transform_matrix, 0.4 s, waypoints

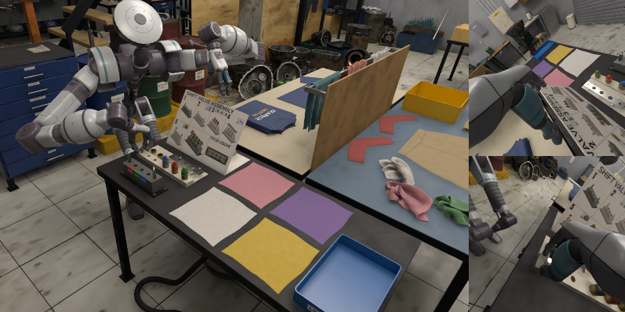R 515 -160 41, 1 0 -100, -28 96 0, 26, tips 22 35 153, 30 80 155, 5 83 154. L 637 193 344, 0 0 -100, -100 0 0, 119, tips 22 14 152, 30 -130 154, 6 -130 154. Base. Camera 1962 -606 941, -69 48 -53, 54 84 5
right matrix: -0.959 -0.284 0.006 0.515 -0.284 0.959 0.003 -0.160 -0.007 0.001 -1.000 0.041; gripper: 0.026; thumb: 0.022 0.035 0.153; index: 0.030 0.080 0.155; middle: 0.005 0.083 0.154
left matrix: 0.000 -1.000 0.000 0.637 -1.000 0.000 0.000 0.193 0.000 0.000 -1.000 0.344; gripper: 0.119; thumb: 0.022 0.014 0.152; index: 0.030 -0.130 0.154; middle: 0.006 -0.130 0.154
base: 0.000 0.000 0.000

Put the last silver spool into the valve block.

right matrix: -0.959 -0.283 0.006 0.515 -0.283 0.959 0.002 -0.160 -0.006 0.001 -1.000 0.041; gripper: 0.021; thumb: 0.022 0.040 0.153; index: 0.030 0.080 0.154; middle: 0.005 0.084 0.154
left matrix: -0.001 -1.000 0.000 0.637 -1.000 0.001 0.000 0.193 0.000 0.000 -1.000 0.344
